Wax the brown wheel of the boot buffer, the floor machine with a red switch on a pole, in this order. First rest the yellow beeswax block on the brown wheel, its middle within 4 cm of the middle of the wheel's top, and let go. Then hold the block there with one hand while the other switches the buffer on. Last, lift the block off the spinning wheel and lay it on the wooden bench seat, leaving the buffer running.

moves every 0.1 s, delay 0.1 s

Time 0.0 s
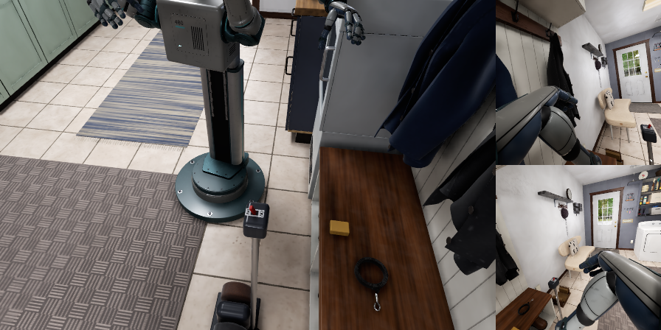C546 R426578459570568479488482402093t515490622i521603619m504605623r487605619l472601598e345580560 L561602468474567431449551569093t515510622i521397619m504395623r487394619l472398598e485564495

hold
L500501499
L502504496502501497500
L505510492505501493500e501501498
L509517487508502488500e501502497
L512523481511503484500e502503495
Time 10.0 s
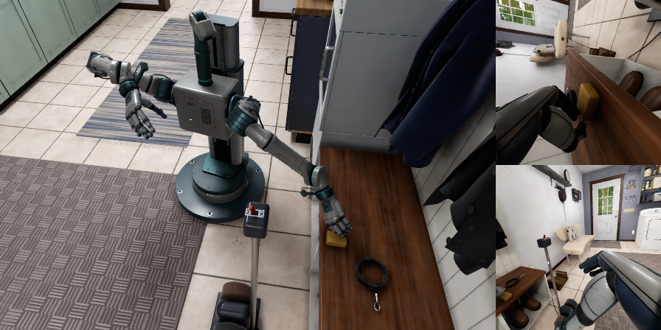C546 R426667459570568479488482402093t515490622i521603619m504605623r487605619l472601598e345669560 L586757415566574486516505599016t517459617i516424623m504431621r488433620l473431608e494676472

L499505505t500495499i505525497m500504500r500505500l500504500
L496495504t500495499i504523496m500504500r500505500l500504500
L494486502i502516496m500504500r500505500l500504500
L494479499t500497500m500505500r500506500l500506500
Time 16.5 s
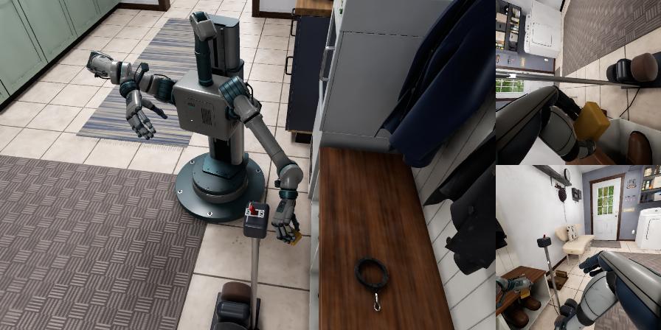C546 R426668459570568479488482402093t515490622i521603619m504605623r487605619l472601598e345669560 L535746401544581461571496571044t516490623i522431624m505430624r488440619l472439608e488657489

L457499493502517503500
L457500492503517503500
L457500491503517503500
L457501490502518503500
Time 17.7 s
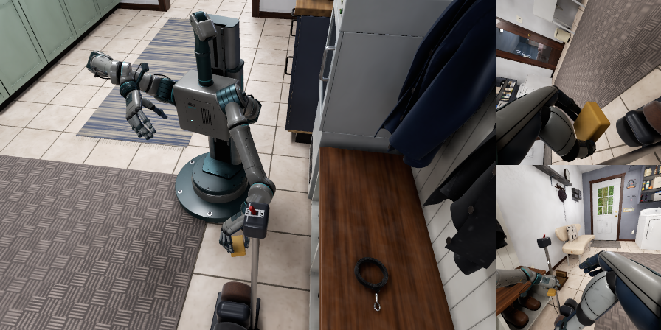C546 R426668459570568479488482402093t515490622i521603619m504605623r487605619l472601598e345669560 L487746391507587451599500514044t516490623i522431624m505430624r488440619l472439608e485662485

hold
R500501500 L500501500
R500504500e500504500 L500504500e500504500
R500508500e500509500 L500508500e500508500
R500512500e500513500 L500512500e500513501
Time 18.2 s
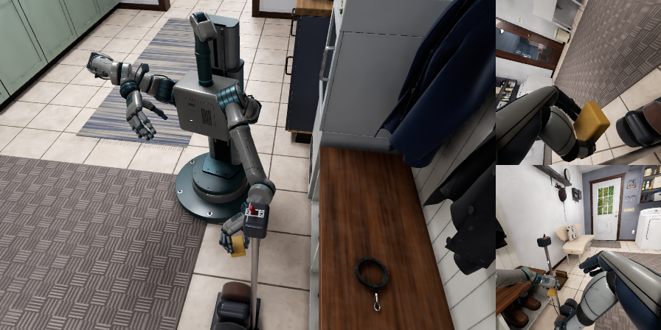C546 R426669459570568479488482402093t515490622i521603619m504605623r487605619l472601598e345670560 L487748391507587451599500514044t516490623i522431624m505430624r488440619l472439608e485663485

R500516500e500516500 L500515500e500516501
R500520500e500519500 L500520501e500520500
R500523500e499521501 L500523500e500521499
R500525500e499522501 L500525500e501522498
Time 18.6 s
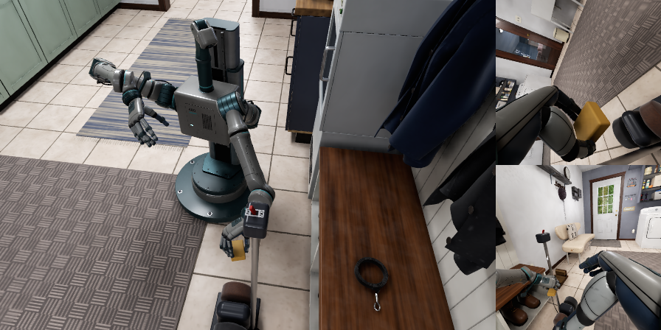C546 R426676459570568479488482402093t515490622i521603619m504605623r487605619l472601598e345677560 L487754391507587451599500514044t516490623i522431624m505430624r488440619l472439608e485669485

R500524500e499522500 L500523500e501522499
R500522500e500522500 L500521500e500521500
R500521500e500521500 L500521500e500521500
R500521500e500521500 L500521500e500521500
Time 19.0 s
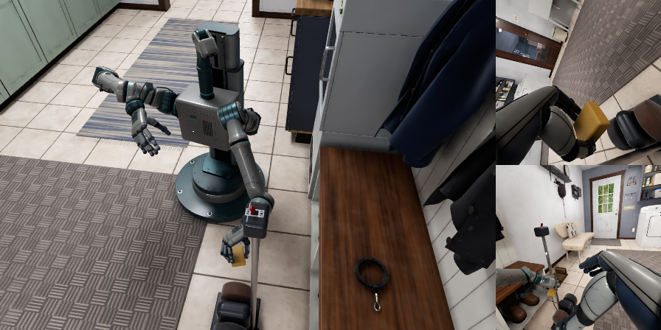C546 R426687459570568479488482402093t515490622i521603619m504605623r487605619l472601598e345687560 L487766391507587451599500514044t516490623i522431624m505430624r488440619l472439608e485679484

R500520500e500520500 L500520500e500520500
R500521500e500520500 L500520500e500520500
R500520500e500520500 L500519500e500520500
R500519501e500520500 L500519501e499520501
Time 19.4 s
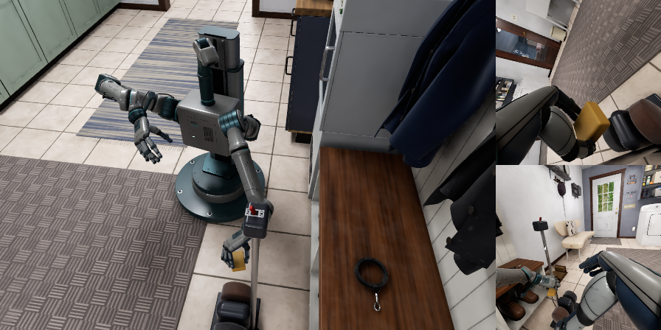C546 R426696459570568479488482402093t515490622i521603619m504605623r487605619l472601598e345696560 L487775391507587451599500514044t516490623i522431624m505430624r488440619l472439608e485688484

R500520501e500521500 L500520500e499521500
R500520500e500520500 L500520500e500521500
R500521499e500521500 L500521500e500521500
R500520500e500521500 L500520500e500521500
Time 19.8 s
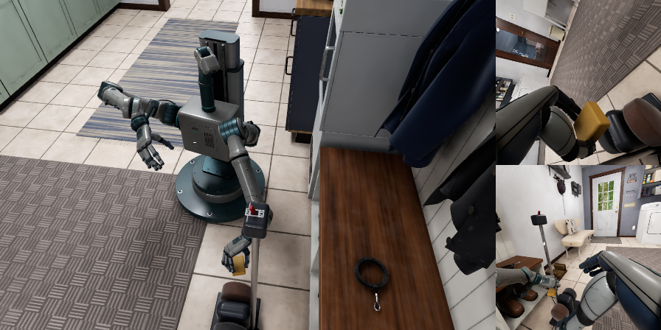C546 R426705459570568479488482402093t515490622i521603619m504605623r487605619l472601598e345705560 L487784391507587451599500514044t516490623i522431624m505430624r488440619l472439608e485697484

R500521500e500521500 L500520500e500520500
R500520500e500520500 L500519500e500520500
R500520500e500520500 L500519500e500520500
R500520501e500520500 L500520500e500520500
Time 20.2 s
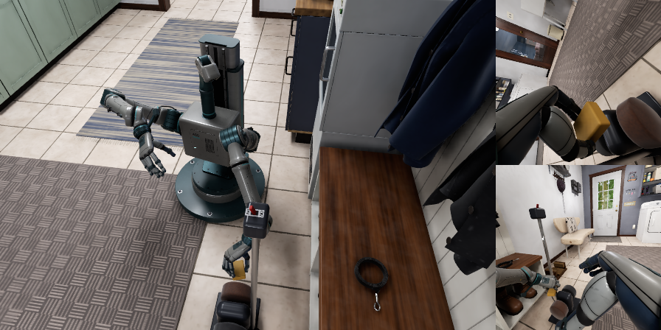C546 R426714459570568479488482402093t515490622i521603619m504605623r487605619l472601598e345714560 L487793391507587451599500514044t516490623i522431624m505430624r488440619l472439608e485706484

R500520500e500520500 L500521500e500520500
R500520500e500520500 L500520500e500520500
R500520500e500520500 L500519500e500520500
R500520500e500520500 L500519500e500520500
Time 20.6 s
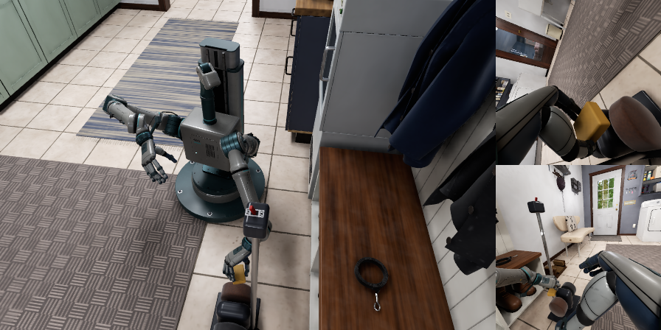C546 R426723459570568479488482402093t515490622i521603619m504605623r487605619l472601598e345723560 L487802391507587451599500514044t516490623i522431624m505430624r488440619l472439608e485715484

R500519500e500519500 L500519500e500519500
R500518500e500519500 L500518501e500519500
R500519500e500520500 L500519501e500520500
R500520500e500520500 L500519500e500521500
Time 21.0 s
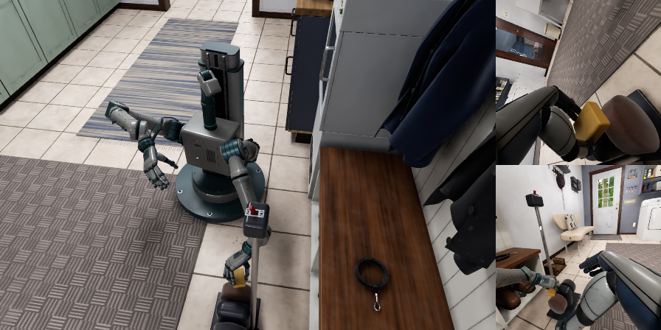C546 R426731459570568479488482402093t515490622i521603619m504605623r487605619l472601598e345731560 L487810391507587451599500514044t516490623i522431624m505430624r488440619l472439608e485724484

R500517500e501519500 L500517500e500519501
R500512500e502517499 L500512500e499517502
R500508500e501512500 L500508500e499512501
R500504500 L500504500e500505500
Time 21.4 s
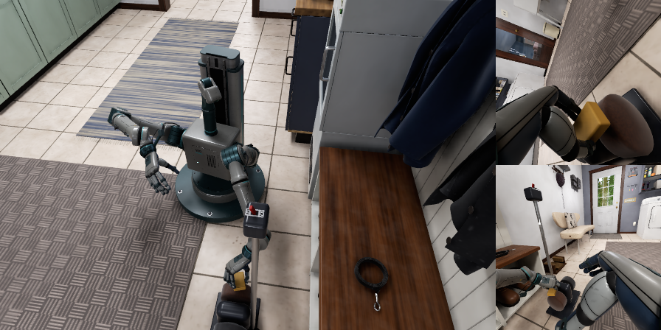C546 R426738459570568479488482402093t515490622i521603619m504605623r487605619l472601598e345740560 L487817391507587451599500514044t516490623i522431624m505430624r488440619l472439608e485732485

Le501500499
hold
hold
hold
hold
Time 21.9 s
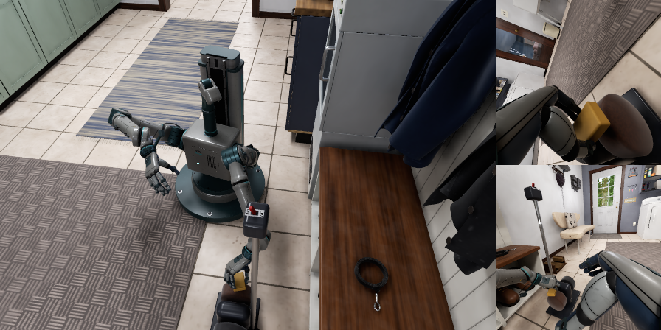C546 R426739459570568479488482402093t515490622i521603619m504605623r487605619l472601598e345741560 L487818391507587451599500514044t516490623i522431624m505430624r488440619l472439608e485733485

L499501500
L498503499
L497505499
L497505499
L497505499
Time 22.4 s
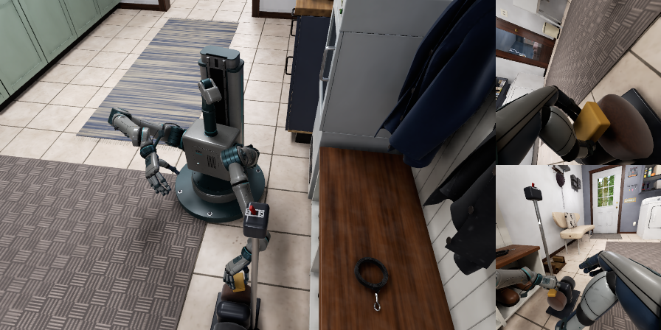C546 R426739459570568479488482402093t515490622i521603619m504605623r487605619l472601598e345741560 L486819391507587451599500514044t516490623i522431624m505430624r488440619l472439608e485734484

L497505499
L498505500
L499504500
L500505500
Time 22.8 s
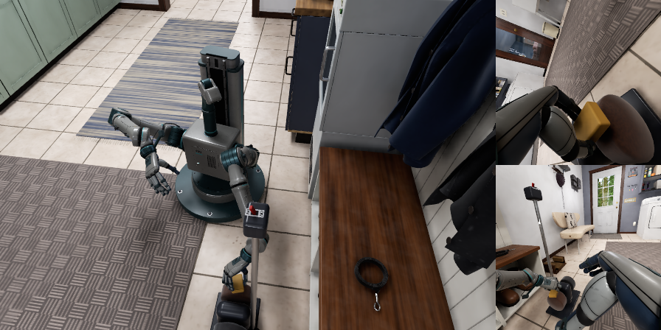C546 R426739459570568479488482402093t515490622i521603619m504605623r487605619l472601598e345741560 L485821391507587451599500514044t516490623i522431624m505430624r488440619l472439608e484735483

L500505500
L500505500
L500505500
L500505500
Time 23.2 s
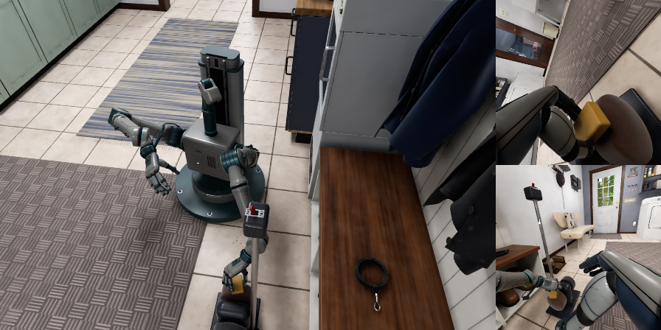C546 R426739459570568479488482402093t515490622i521603619m504605623r487605619l472601598e345741560 L485823391507587451599500514044t516490623i522431624m505430624r488440619l472439608e484735483

L500500500
hold
hold
hold
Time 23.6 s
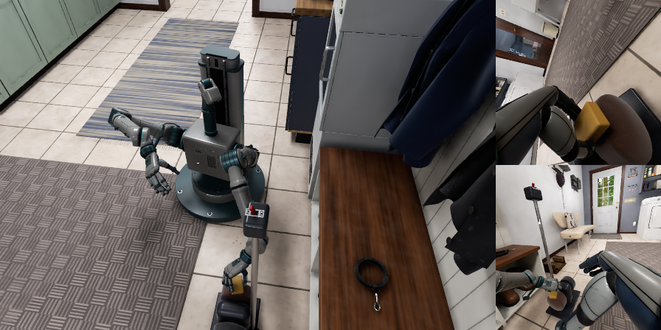C546 R426739459570568479488482402093t515490622i521603619m504605623r487605619l472601598e345741560 L485824391507587451599500514044t515490623i522431624m505430624r488440619l472439608e484736482

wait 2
Lt500479496i498517496m500512496
Lt500490499i499508499m500505499
Lt500501500i500499500m500499500
Lt500503500i501497500m500497500r500497500l500497500
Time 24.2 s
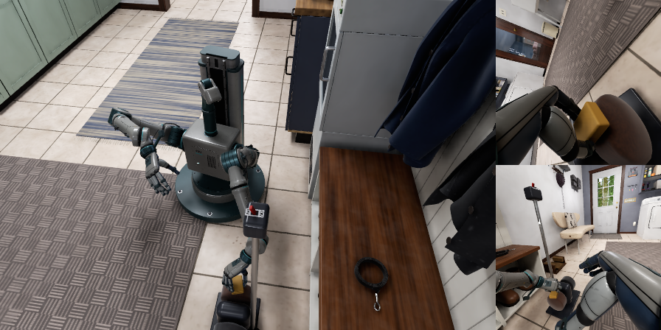C546 R426739459570568479488482402093t515490622i521603619m504605623r487605619l472601598e345741560 L485824391507587451599500514045t515490623i521430624m504430624r488440619l472439608e484736482

Lt500504500i501495500m500496500r500495500l501495500
Lt500509499i500484499m500484499r500482500l500483499
Lt500517498i500474497m500477499r500470501l499469494
Lt500510499i499480498m500480499l497473494
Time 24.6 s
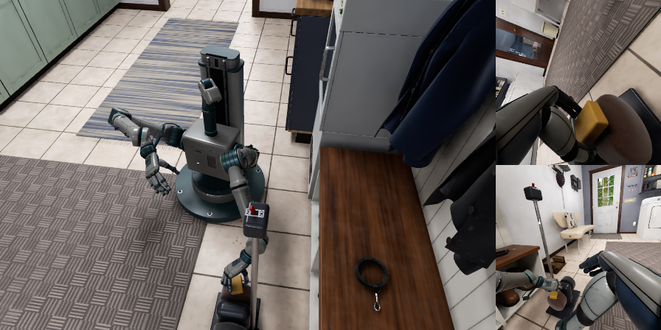C546 R426739459570568479488482402093t515490622i521603619m504605623r487605619l472601598e345741560 L485824391507587451599500514064t515498623i522419623m504419624r488429620l473427608e484736482

Lt500501499r500483500l500484495
Li499498500r500491499l501494498
Lt500496500
Li500501500
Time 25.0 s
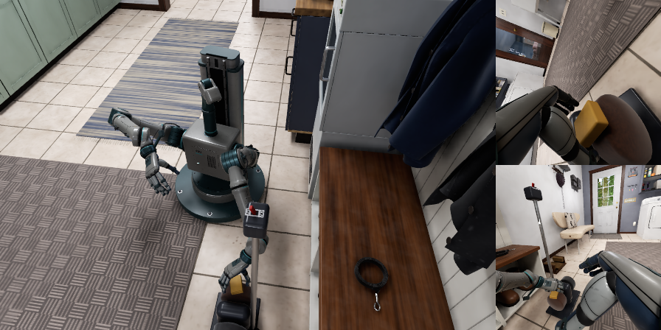C546 R426739459570568479488482402093t515490622i521603619m504605623r487605619l472601598e345741560 L485824391507587451599500514084t515502622i521404621m504404623r488405620l472405602e484736482

hold
hold
hold
R503504498497499503500t500502500i500498501m500498500r500498500l500499501 L501492502
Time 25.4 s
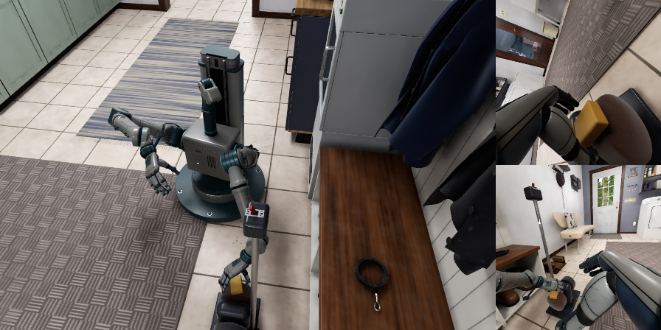C546 R426739459570568479488482402093t515490622i521603619m504605623r487605619l472601598e345741560 L485824391507587451599500514082t515501622i521405621m504404623r488404620l472405602e484736482

R506509495494497506500t500508500i500493502m500493500r500492500l500495503 L501483504
R510513494491496509500t500509502i500496502m500497501r500494500l500496502 L501473506
R511515492489496511500t500503500i500497501m500496500 L501466506500499500500t500504500i500496499m500496500r500496500l500497499
R513516492488495512500t500503500i500498501m500496500r500496500l500496502 L502457503499498501500t500509500i500492498m500491500r500493500l499494497
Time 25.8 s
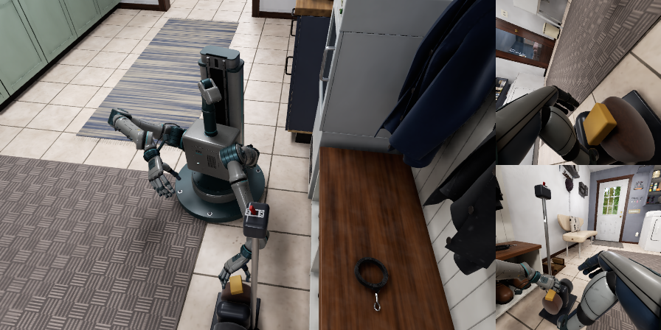C546 R429743457564573475495471404087t515498623i521598621m504601623r488599620l472598601e346740558 L485815393507587451599500514082t515501622i521405621m504403623r488404620l472404602e483732486

R513518491488495512500t500500499i500496501m500497499r500496500 L502451499498497502500
R513518491488495512500t500502499i500496501m500496500 L503448494497495502500
R513519491487495512500t500501500i500499500m500499500 L503448491497494502500r500498500
R513519491487494513500t500515500i500493501m500495500 L503448490496494501500r500498500
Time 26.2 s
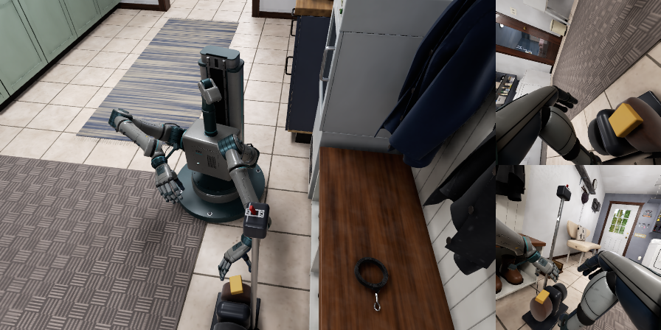C546 R434751452552578465510454412082t515499622i521595622m504596623r488595620l472594602e348739555 L486793391508585448598503520093t515510622i521397619m504395623r487397620l471399599e481726493

R513518491487494513500t500502500i500499500m500498500 L502449490495494501500
R513519490487495512500 L502448490494494501500e500493510
R513518491487495512500 L501448490493494502500
R513518492488495512500 L501449491493493502500
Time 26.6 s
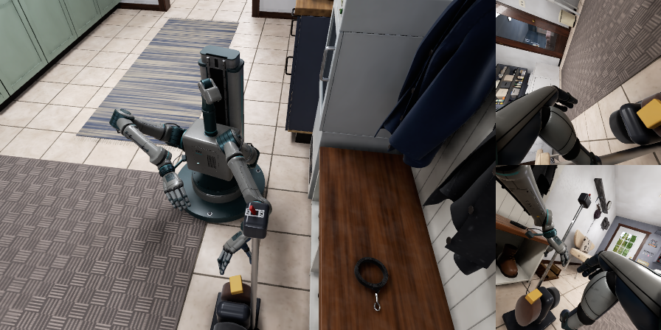C546 R440760448540579454527441424075t515503622i521593622m504594623r488595620l472594602e351736551 L487770387511582443596507528093t515510622i521397619m504395623r487395620l471399599e480724498

R513520491487495513500 L500448491493493501500
R512519490487495513500 L500449492492493500500
R513519490487495513500 L501447492491492500500
R513519491487495512500 L501447493490492500500
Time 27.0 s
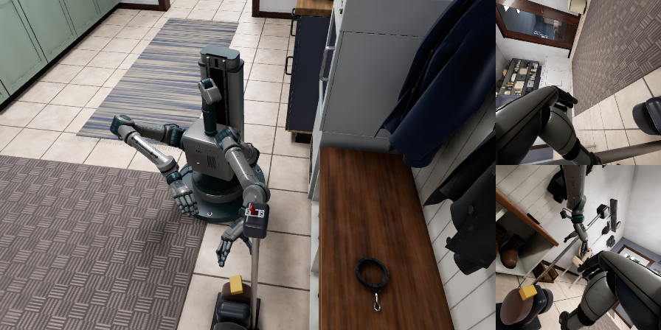C546 R445768443529576442545435438077t515502622i521593622m504594623r488595620l472594602e353739544 L488747383516575436592512538093t515510622i521397619m504395623r487395620l471399599e479723500

R513520491487494512500 L500448494489492500500
R512519491487494513500 L500448495489492499500
R512519491487495513500 L501449496488492499500
R512519491487495512500 L501449497487491500500
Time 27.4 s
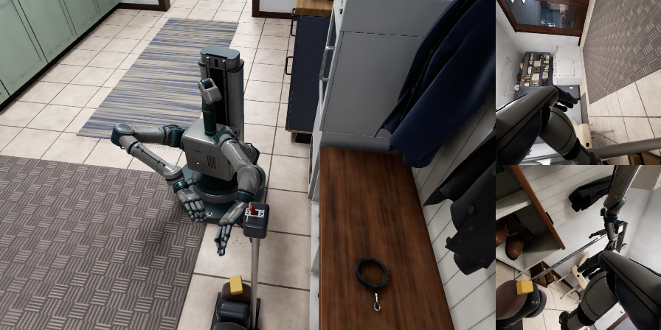C546 R450776439521568430562435456077t515502622i521593622m504594623r488595620l472594602e354746535 L488724380525565428587518546093t515510622i521397619m504395623r487395620l471399599e477723501

R513520490487495513500e504521480 L501448498486490499500
R513520490487495513500e505520481 L502449500486490499500
R512521491487494512500 L503451501485490499500
R512521491487494513500 L504452501484489498500
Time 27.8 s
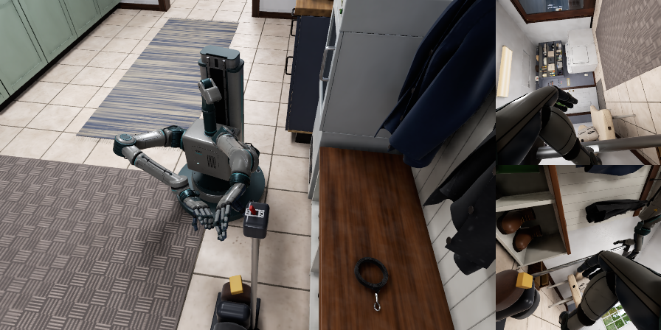C546 R456785434515556419577442473077t515502622i521593622m504594623r488595620l472594602e356753526 L490701380536549421579528554093t515510622i521397619m504395623r487395620l471399599e475723502

R512520491488495513500 L504457500484490498500
R512520491488495512500 L505460499484490498500
R512521490488495512500 L505464499484490498500
R512522489487494513500 L504467498483490498500
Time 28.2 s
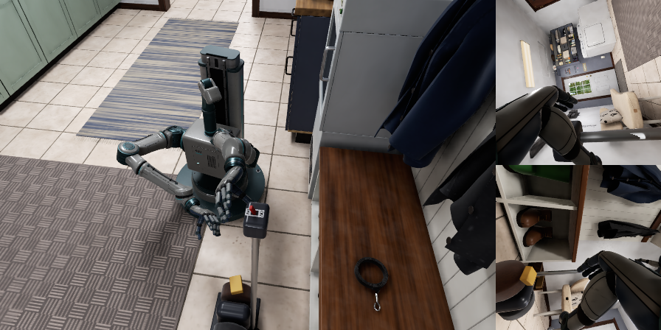C546 R461793430512542410588454490077t515502622i521593622m504594623r488595620l472594602e360760520 L492681380550530419571540558093t515510622i521397619m504395623r487395620l471399599e474724501

R513521489487494513500e509524487 L506469498484491498500
R515523487488495512500e512526486 L505475497486492498500
R517525484488495512500e517524485 L505481497489493499500
R521529479488495512500e523530483 L502486498491495499500
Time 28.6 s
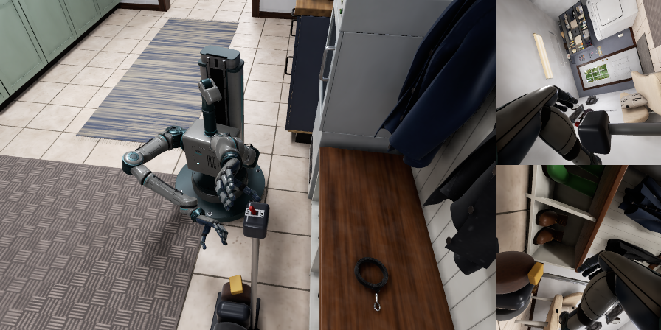C546 R466801425513529405595469503077t515502622i521593622m504594623r488595620l472594602e365770513 L494669379560513421565550557093t515510622i521397619m504395623r487395620l471399599e473727497

R524531474488495511500 L502491498494497499500
R523528474491496508500 L501495499
R520522476495498505500 L501499499499499500500
R517517480
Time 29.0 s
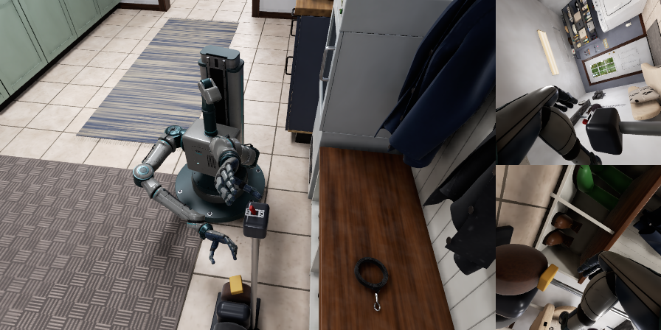C546 R477814413516514402598487514077t515501622i521593622m504594623r488595620l472594602e376785507 L495665379564506423562555556093t515510622i521397619m504395623r487395620l471399599e474728495

R512511486
R505505493
R501502498
hold
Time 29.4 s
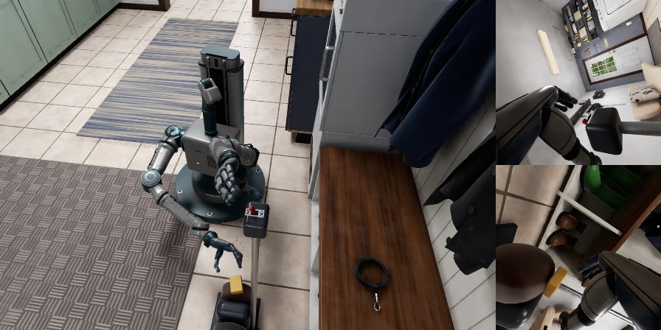C546 R481819408516514402598488515077t515501622i521593622m504594623r488595620l472594602e384793505 L495665378564506423562555556093t515510622i521397619m504395623r487395620l471399599e473728495

hold
R505505498t500501500i500499500m500499500r500499500
R510511496500500499500 L501500500
R514515492e519533504 L502501500
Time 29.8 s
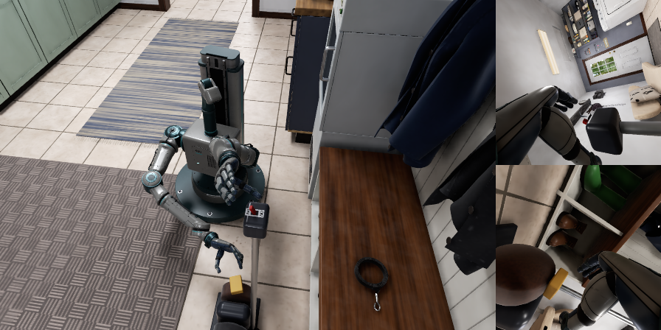C546 R483820408516514402598488515076t515502622i521593622m504594623r488594620l472594602e385794505 L495665378564506423562555556093t515510622i521397619m504395623r487395620l471399599e473728495

R516514489499500498500e527545508 L503501500
R512512487499500499500e534553516 L503501499
R504510486500501500500t500502500i500495501m500498500r500498500l500498501e538549520 L503501499
R499510487t500504500i500487501m500495500r500496500l501496502e534532516 L503501499
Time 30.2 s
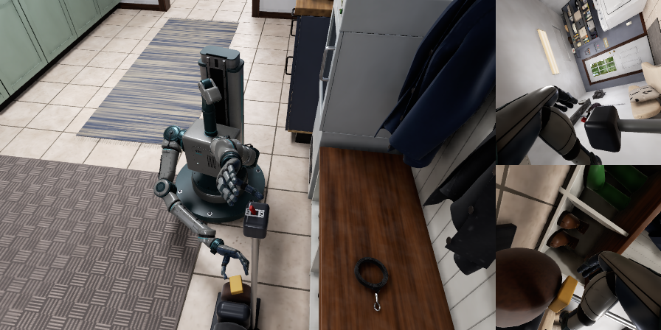C546 R488825403517513402598486515075t515502622i521592622m504593623r488594620l472594602e396812508 L497665378564506423562555556093t515510622i521397619m504395623r487395620l471399599e474729495

R499506491t500504500r500496500e523514509 L504501499500500499500
R500502495t500504500i500491501m500495500r500496500l500496501e512504503 L505501499
Rt500503500i500494500m500495500r500496500l500496501e504501501 L505501499
Rt500503500i500495500m500495500r500496500 L505501499
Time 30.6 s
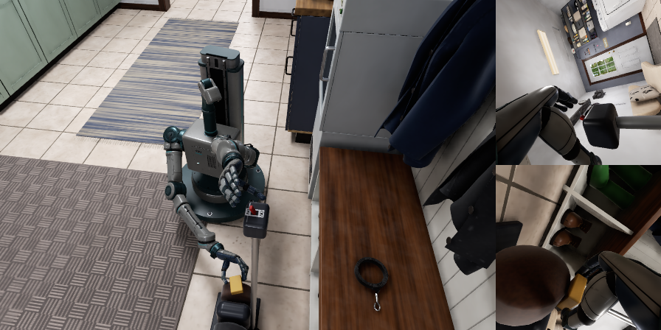C546 R488828399516513402598486514061t515507622i521579623m504587623r488589620l472589604e407821513 L498666378564505423563555556093t515510622i521397619m504395623r487395620l471399599e474728495

Rt500503500i500498500m500495500r500496500l500501500 L505501500
Rt500503500i500495500m500495500r500496500 L504501500
Rt500504500i500495500m500495500r500495500l500501500 L504501499
Rt500504500i500494500m500495500r500495500l500497501 L504502498
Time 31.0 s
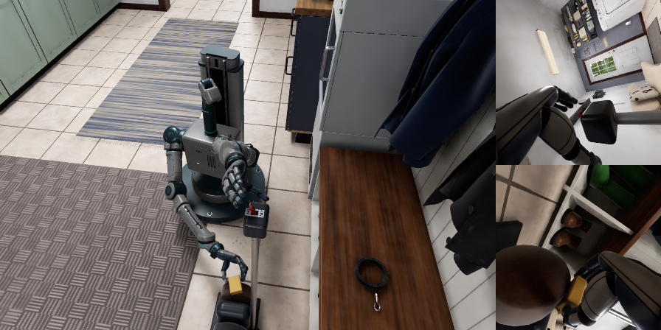C546 R488828399516513402598486514052t515511622i521574623m504581623r488584620l472589604e407821513 L500666378564505423563555556093t515510622i521397619m504395623r487395620l471399599e475727495

Rt500500499i500499500m500495500r500495500l500496501 L504502499e503496504
Rm500495500r500495500l500496501 L504501499e503496504
Rm500495500r500495500l500497501 L505501499e502498502
Rt500499501m500495500r500495500l500499500 L504502499e502499501
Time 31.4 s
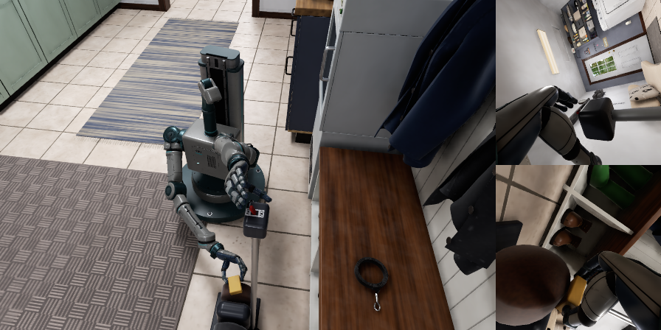C546 R488828399516513402598486514049t515510621i521574623m504575623r488578620l472584606e407821513 L502666377564505423563555556093t515510622i521397619m504395623r487395620l471399599e476726496

Rt500498501m500495500r500495500l500499500 L503501500e502500501
R500501500t500501501i500497500m500499500r500491500l500493501 L502500500e501500500
Rt500512499i500492499m500499499l500485502 L501500499
Rt501521497i499488498m500497499
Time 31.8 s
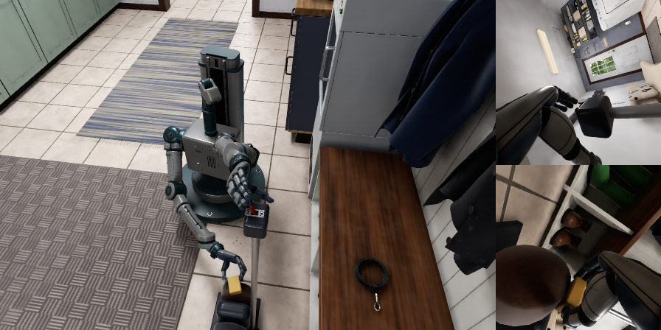C546 R488828399516513402598486514048t515509623i521572623m504572623r488570620l472580607e407821513 L503667377564505423562555556093t515510622i521397619m504395623r487395620l471399599e477726496

Rt502524495i499487497m500494498
Rt502521495i499486497m500493498
Rt502524494i500481496m500488497r500496500l501495500
Rt502523495
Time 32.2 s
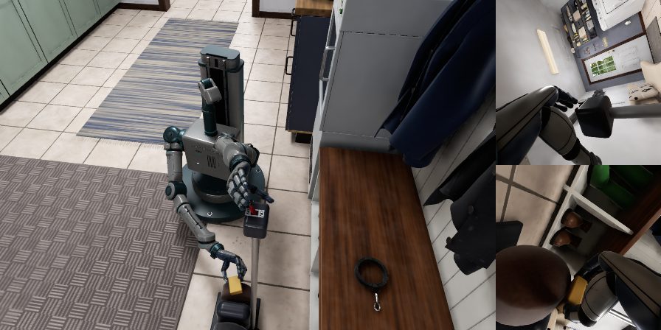C546 R488828399516513402598486514045t515514622i521573623m504573623r488567620l472568608e407821513 L503667377564505423562555556093t515510622i521397619m504395623r487395620l471399599e477726496

L503500500
L507501499
L510501498
L510500498
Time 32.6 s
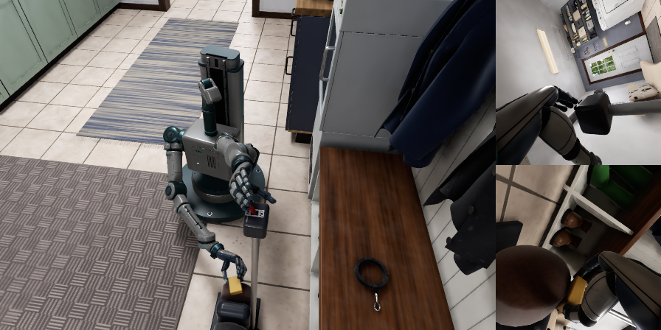C546 R488828399516513402598486514044t515513623i522572623m504573623r488563620l473564608e407821513 L505667376564505423562555556093t515510622i521397619m504395623r487395620l471399599e478726496

L509500499
L509501499
L508501499m500502500
L507501498500500500500
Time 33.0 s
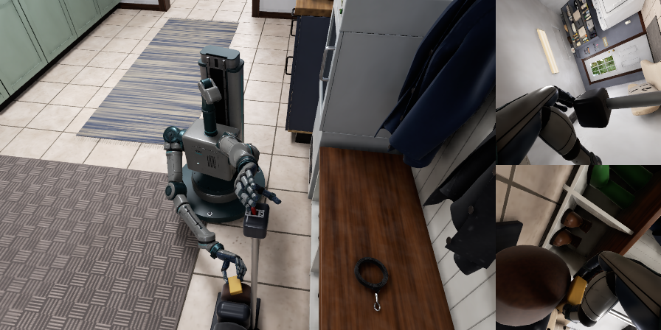C546 R488828399516513402598486514044t515513623i522572623m504572623r488563620l473564608e407821513 L509667376564505423563555555093t515510622i521395618m504393623r487395620l471399599e480725496

hold
Rt503524494i499482497 Li500503501m500502500
L496501501
L490499503
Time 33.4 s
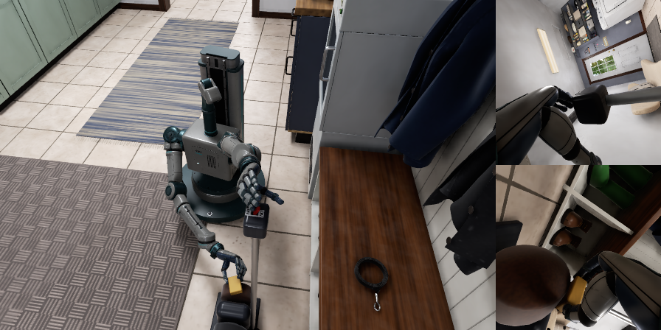C546 R488828399516513402598486514044t515513623i521572623m504572623r488563620l473564608e407821513 L510667376564505423563555555093t515510622i521396619m504395623r487395620l471399599e481725496

L482496505m501500500
L476494507i500499500m500499500
L476494508499500500500
L481496506
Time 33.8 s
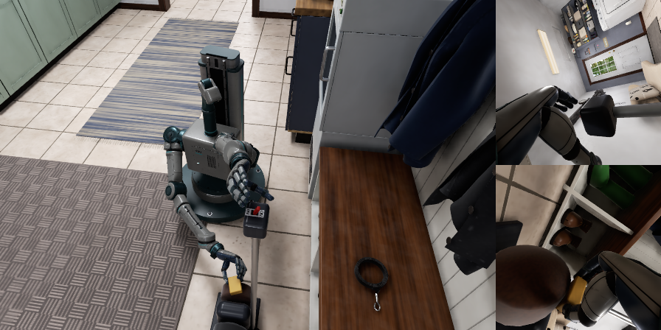C546 R488828399516513402598486514044t515513623i521572624m504572623r488563620l473564608e407821513 L502665378564505423563555555093t515510622i521397619m504396623r487395620l471399599e477726496

L490498503
hold
hold
hold
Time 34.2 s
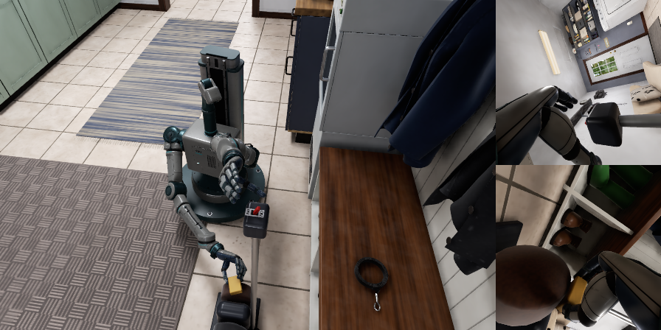C546 R488828399516513402598486514044t515513623i521572624m504572623r488563620l473564608e407821513 L498664380564504423563555555093t515510622i521396619m504395623r487395620l471399599e474727497

hold
hold
hold
hold
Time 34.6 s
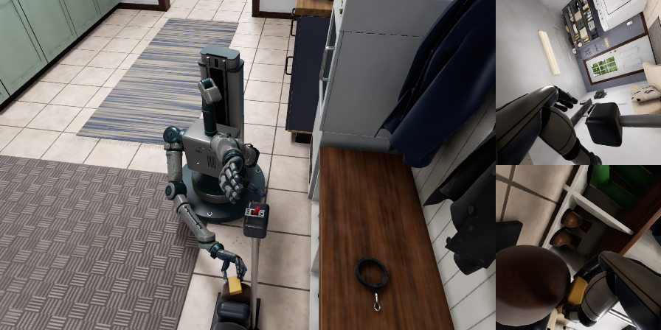C546 R488828399516513402598486514044t515513623i521572624m504572623r488563620l473564608e407821513 L498664380564504423563555555093t515510622i521396619m504395623r487395620l471399599e474727497

hold
hold
hold
hold
